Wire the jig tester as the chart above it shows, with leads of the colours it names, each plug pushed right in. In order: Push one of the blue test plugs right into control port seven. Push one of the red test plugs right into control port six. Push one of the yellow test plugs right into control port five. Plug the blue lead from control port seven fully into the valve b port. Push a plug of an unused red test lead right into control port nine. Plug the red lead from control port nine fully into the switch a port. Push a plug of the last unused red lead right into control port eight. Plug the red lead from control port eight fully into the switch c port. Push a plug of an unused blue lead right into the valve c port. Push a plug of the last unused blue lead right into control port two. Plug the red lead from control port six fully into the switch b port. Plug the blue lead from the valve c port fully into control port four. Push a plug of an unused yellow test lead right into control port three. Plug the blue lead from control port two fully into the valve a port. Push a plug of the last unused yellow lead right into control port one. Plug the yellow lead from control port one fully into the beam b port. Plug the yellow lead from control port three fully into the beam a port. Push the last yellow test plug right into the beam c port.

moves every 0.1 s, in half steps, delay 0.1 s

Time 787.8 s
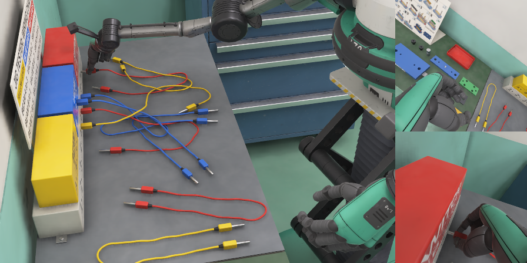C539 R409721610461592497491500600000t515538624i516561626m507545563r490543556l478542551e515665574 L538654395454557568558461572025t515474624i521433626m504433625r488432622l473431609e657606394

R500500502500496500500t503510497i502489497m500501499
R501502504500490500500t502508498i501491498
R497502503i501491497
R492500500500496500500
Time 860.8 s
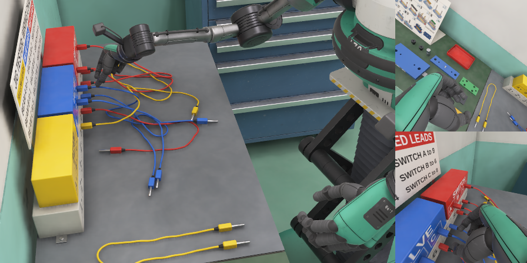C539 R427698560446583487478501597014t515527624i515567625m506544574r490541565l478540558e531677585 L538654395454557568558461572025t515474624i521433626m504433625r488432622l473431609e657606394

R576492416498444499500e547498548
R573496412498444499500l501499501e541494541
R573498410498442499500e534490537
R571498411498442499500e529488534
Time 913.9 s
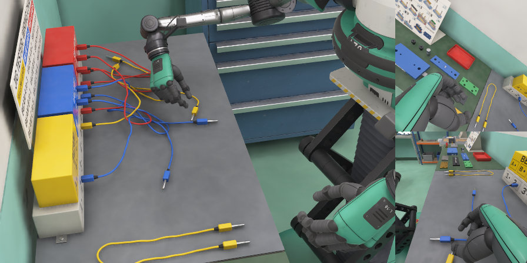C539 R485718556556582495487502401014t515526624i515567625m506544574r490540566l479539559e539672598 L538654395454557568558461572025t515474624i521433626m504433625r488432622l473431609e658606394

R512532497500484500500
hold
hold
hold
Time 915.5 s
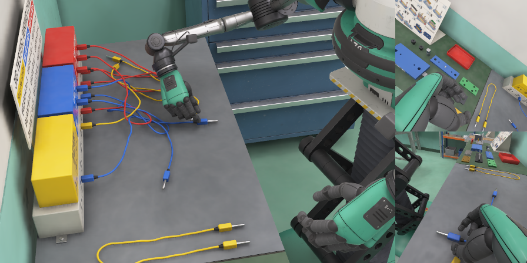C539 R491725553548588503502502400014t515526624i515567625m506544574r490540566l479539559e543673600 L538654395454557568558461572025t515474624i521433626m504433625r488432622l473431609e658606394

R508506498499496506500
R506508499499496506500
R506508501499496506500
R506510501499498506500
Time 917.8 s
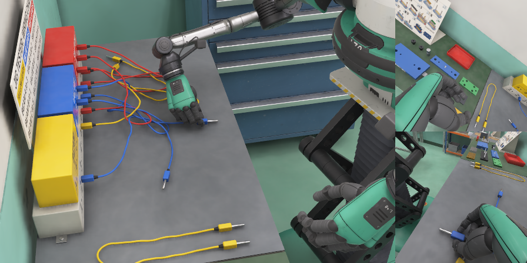C539 R493729552540591505507503400005t515533624i515562625m506544574r490540566l479539559e546674601 L538654395454557568558461572025t515474624i521433626m504433625r488432622l473431609e658606394

Rt500505500
Rt501504499i501496499
Rt501510496i502490496m500500498r500501498l500501498
Rt502516494i503484494m500500497r500500497l501500497
Ri503484494
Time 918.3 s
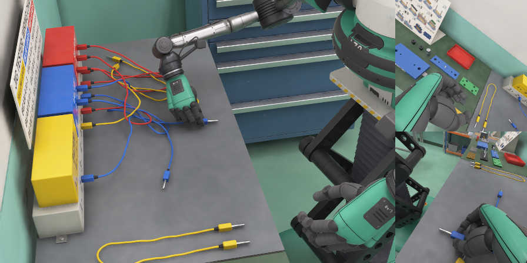C539 R493729552540591505507503400002t515535624i516559625m506544573r490540565l479539558e546674601 L538654395454557568558461572025t515474624i521433626m504433625r488432622l473431609e658606394

Rm500500497r500500497l501500497
Rt502516494m500500497r500500497
Rm500500497l500500498
Rm500500497r500500497l500500498
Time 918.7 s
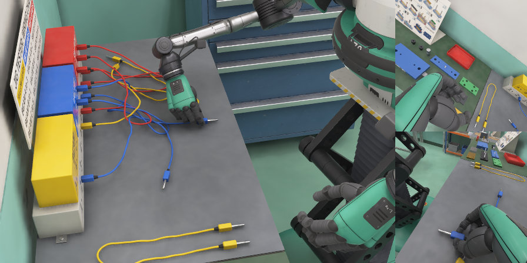C539 R493729552540591505507503400001t515536624i517559625m506544570r490540562l479539555e546674601 L538654395454557568558461572025t515474624i521433626m504433625r488432622l473431609e658606394

hold
Rt502515495i501484494m500500497r500501497l500501498
R499490494500514500500
R498476484498538500500m500500497r500501498l500501498
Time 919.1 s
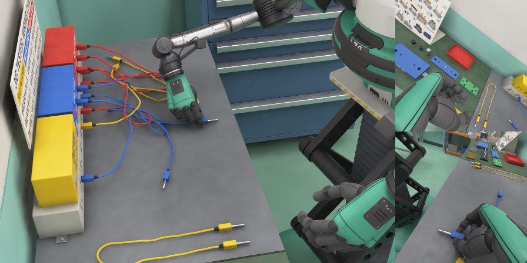C539 R493729552540591505507503400001t515536624i517559625m507544567r490540559l479540553e546674601 L538654395454557568558461572025t515474624i521433626m504433625r488432622l473431609e658606394

R498464474498558500500
R495460470498566500500
R490458469498568500500m500501498r499501499l500501499
R489460470498568500500
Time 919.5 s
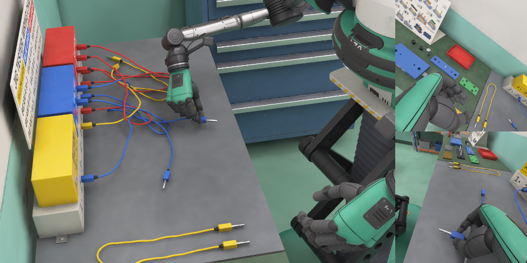C539 R492723547540591491473502404001t515536624i516559625m507544564r491541557l479541551e555674605 L538654395454557568558461572025t515474624i521433626m504433625r488432622l473431609e658606394

R482464469498566500500
R474470471498566500500r500502499
R465476474500566502500
R459484477500568502500
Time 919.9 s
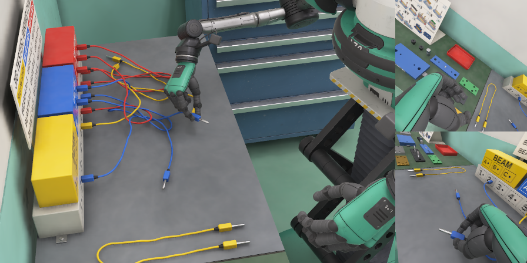C539 R489716540531591473432501426001t515536624i516559625m507545562r490542556l478542551e566676605 L538654395454557568558461572025t515474624i521433626m504433625r488432622l473431609e658606394

R456490480499568502500
R455496484498566500500
R454498487498566500500
R452502489500566502500
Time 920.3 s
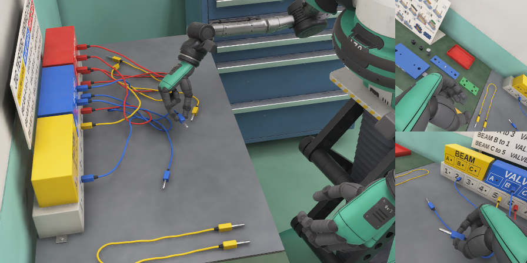C539 R479714535515591462406501465001t515536624i516559625m507545562r490543556l478542551e571681600 L538654395454557568558461572025t515474624i521433626m504433625r488432622l473431609e657606394

R452504489500568502500
R452506489502568501500
R452506487502568500500
R452506487502566500500
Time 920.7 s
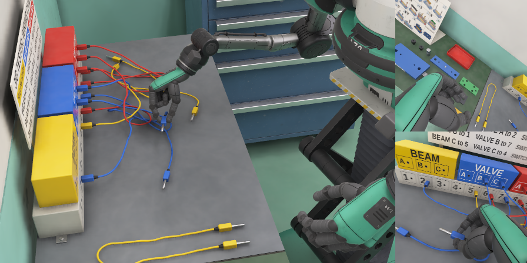C539 R469714533496591459401500512001t515536624i516559625m507545562r490543556l478542551e572690586 L538654395454557568558461572025t515474624i521433626m504433625r488432622l473431609e658606394

R451506485502566500500e467526415
R453508483502566500500e447510445
R451508483502566500500e434502456
R451508485502566500500e425496454
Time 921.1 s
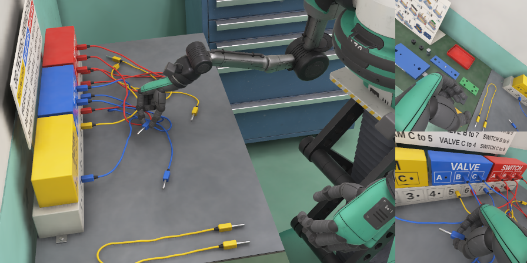C539 R458716531478591466417501555001t515536624i516559625m507545562r490543556l478542551e565695570 L538654395454557568558461572025t515474624i521433626m504433625r488432622l473431609e658606394

R451508483502566500500e417490448
R450508481502566500500e408480452
R448510482500566500500e405472447
R449512484500568500500e405462439
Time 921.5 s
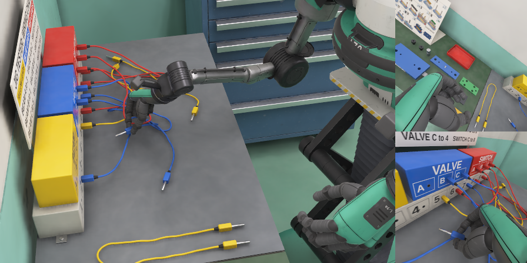C539 R446717528464592483456499590001t515536624i516559625m507545562r490543556l478542551e544692557 L538654395454557568558461572025t515474624i521433626m504433625r488432622l473431609e658606394

R451514485502558500500e417458432
R452514487502542500500e435458436
R465514490500524500500e458468455
hold
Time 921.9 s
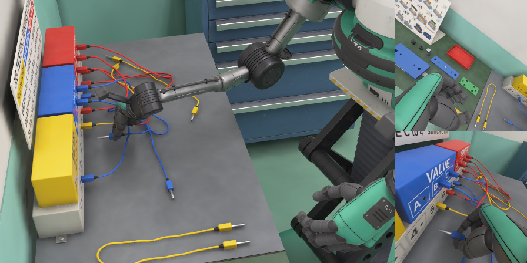C539 R437720527460592497489498599001t515536624i516559625m507545562r490543556l478542551e532685547 L538654395454557568558461572025t515474624i521433626m504433625r488432622l473431609e657606394

R498502499500502500500
hold
hold
hold
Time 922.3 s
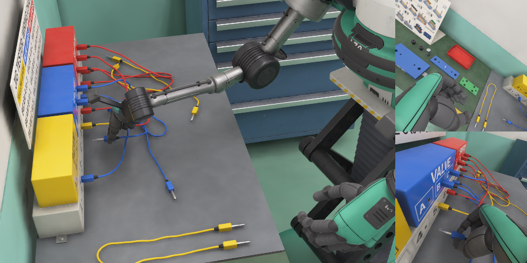C539 R435721526460592499494498600001t515536624i516559625m507545562r490543556l478542551e530683544 L538654395454557568558461572025t515474624i521433626m504433625r488432622l473431609e658606394

hold
hold
hold
hold
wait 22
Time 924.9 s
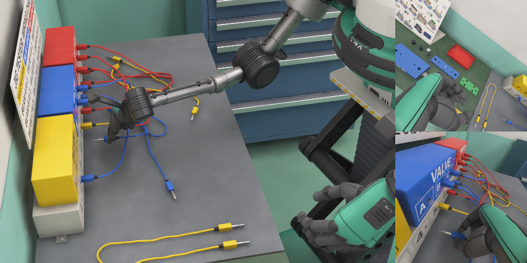C539 R435721526460592499494498600001t515536624i516559625m507545562r490543556l478542551e530683544 L538654395454557568558461572025t515474624i521433626m504433625r488432622l473431609e658606394

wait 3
R496500501
R492500500500498500500
R489500498500496498500
R489500498500496498500
R489498498500496498500
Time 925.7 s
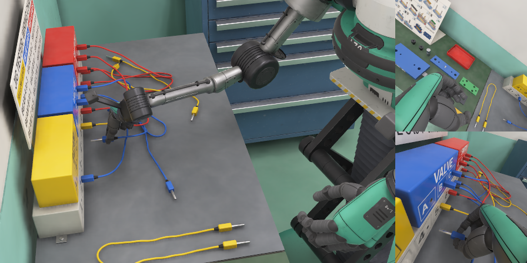C539 R433721526461592498492498600001t515536624i516559625m507545562r490543556l478542551e529682544 L538654395454557568558461572025t515474624i521433626m504433625r488432622l473431609e658606394

R489498498500496498500
R489500498500496498500
R487500499498496499500
R487500499498496500500
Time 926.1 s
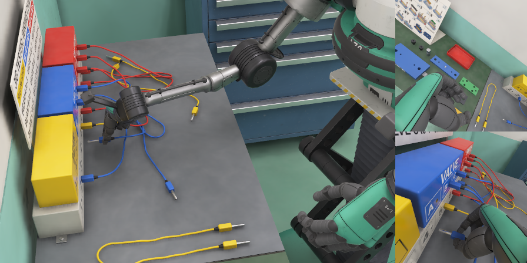C539 R431721526462593497490499599001t515536624i516559625m507545562r490543556l478542551e527681544 L538654395454557568558461572025t515474624i521433626m504433625r488432622l473431609e658606394

R489500498
R491500498
R489498498
R489498498
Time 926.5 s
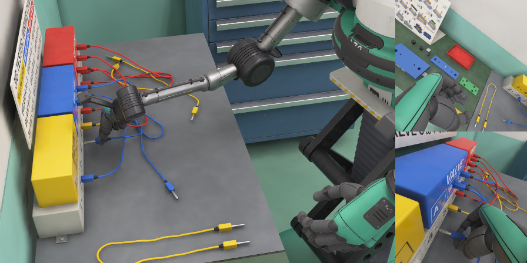C539 R429721526462592496488500599001t515536624i516559625m507545562r490543556l478542551e526680543 L538654395454557568558461572025t515474624i521433626m504433625r488432622l473431609e658606394

R491500498
R493500498
R491500498
R491498498
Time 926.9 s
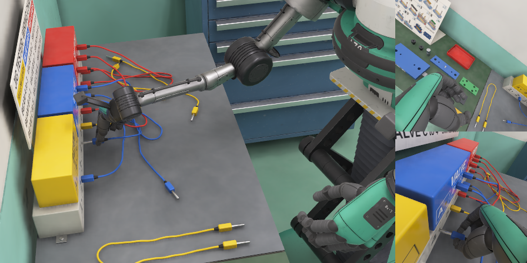C539 R427721525462592496488500599001t515536624i516559625m507545562r490543556l478542551e525679542 L538654395454557568558461572025t515474624i521433626m504433625r488432622l473431609e658606394

R489500498
R489500498
R489500498
R489498497
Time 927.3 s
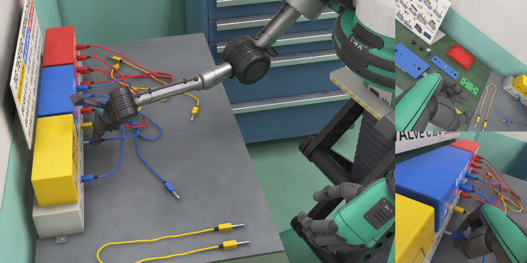C539 R425721525462592496488500599001t515536624i516559625m507545562r490543556l478542551e523677541 L538654395454557568558461572025t515474624i521433626m504433625r488432622l473431609e658606394

R487500497500498500500
R487500497t505515495
hold
R498500499500500500500
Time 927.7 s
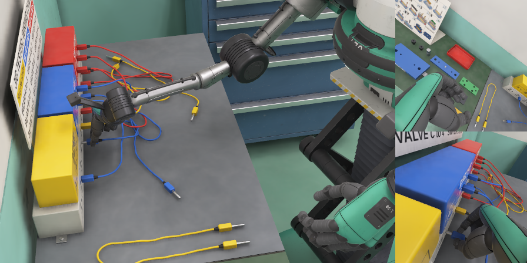C539 R423721525462593496488500599001t515536624i516559625m507545562r490543556l478542551e522675540 L538654395454557568558461572025t515474624i521433626m504433625r488432622l473431609e658606394

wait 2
Rt502510497i502490497
Rt500502499i500498499
Rt500499500i500501500
Rt500498500
Rt501498500i500501500
